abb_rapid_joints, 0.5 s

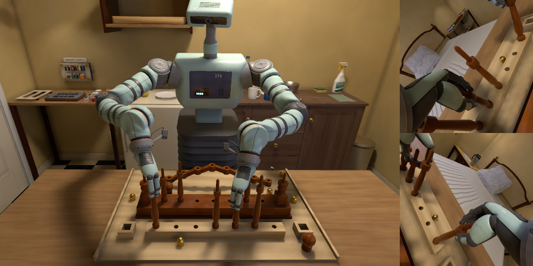R joints 67 48 -47 80 80 -75 44, 641 -184 176, 1 0 -100, 94 34 1, 17, tips 12 22 104, 20 52 106, 5 51 106. L joints 72 30 -54 72 68 -74 54, 641 56 132, 0 0 -100, -94 34 0, 16, tips 12 -24 105, 20 -52 106, 6 -53 106. Torso joints 248. Base. Camera 1186 -63 611, -91 1 -42, 1 100 1
T_ROB_R: MoveAbsJ [67.2,47.8,-47.4,80.4,80.1,-74.7,43.6], vmax, fine, tool0;
T_ROB_R: g_MoveTo 17.0;
T_ROB_R: Set_thumb [12.3,22.4,104.5];
T_ROB_R: Set_index [20.2,52.4,105.8];
T_ROB_R: Set_middle [5.3,51.5,105.6];
T_ROB_L: MoveAbsJ [71.6,30.1,-54.3,71.6,68.3,-74.0,54.4], vmax, fine, tool0;
T_ROB_L: g_MoveTo 15.8;
T_ROB_L: Set_thumb [12.4,-24.0,105.1];
T_ROB_L: Set_index [20.4,-51.9,105.7];
T_ROB_L: Set_middle [5.7,-53.0,105.6];
Set_torso [248.5];
Set_base [0.0,0.0,0.0];

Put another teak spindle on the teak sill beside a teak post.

T_ROB_R: MoveAbsJ [69.9,48.7,-47.2,82.5,82.8,-78.7,46.7], vmax, fine, tool0;
T_ROB_R: g_MoveTo 0.4;
T_ROB_R: Set_thumb [13.5,32.1,102.5];
T_ROB_R: Set_index [19.2,46.1,104.5];
T_ROB_R: Set_middle [5.3,48.7,104.4];
T_ROB_L: MoveAbsJ [74.4,32.3,-52.6,75.1,72.8,-79.7,56.9], vmax, fine, tool0;
T_ROB_L: g_MoveTo 0.5;
T_ROB_L: Set_thumb [13.5,-36.1,101.0];
T_ROB_L: Set_index [19.5,-47.3,103.7];
T_ROB_L: Set_middle [4.7,-48.4,103.6];
Set_base [-0.1,0.1,0.0];
